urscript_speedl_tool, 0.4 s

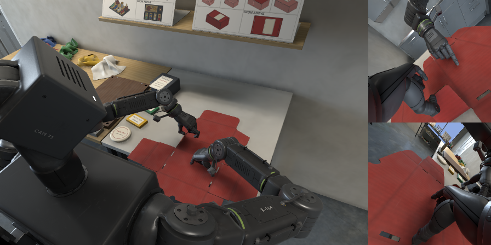R 5 807 586, 0 100 1, -79 0 61, 63, tips 13 -12 103, 13 90 104, 5 37 62, -8 34 56, -18 33 50. L -38 763 721, 9 100 -4, -88 10 46, 24, tips 13 -16 89, 13 -68 91, 5 -36 62, -8 -34 56, -18 -33 50. Base. Camera 817, -5 69 73, 100 8 0

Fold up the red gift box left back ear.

speedl(in_tool([0.000, 0.000, 0.000, 0.00, 0.00, 0.00]), a=5) # right
rq_move(106) # right
set_thumb([0.001, 0.002, 0.003]) # right
set_index([-0.001, -0.002, 0.002]) # right
set_middle([0.000, 0.000, 0.000]) # right
set_ring([0.000, 0.000, 0.000]) # right
set_little([0.000, 0.000, 0.000]) # right
speedl(in_tool([0.002, -0.049, 0.090, 0.00, 0.00, 0.00]), a=5) # left
rq_move(162) # left
set_thumb([-0.002, 0.010, 0.003]) # left
set_index([0.000, 0.000, 0.000]) # left
set_middle([0.000, 0.000, 0.000]) # left
set_ring([0.000, 0.000, 0.000]) # left
set_little([0.000, 0.000, 0.000]) # left
set_base([0.000, 0.000, 0.000])
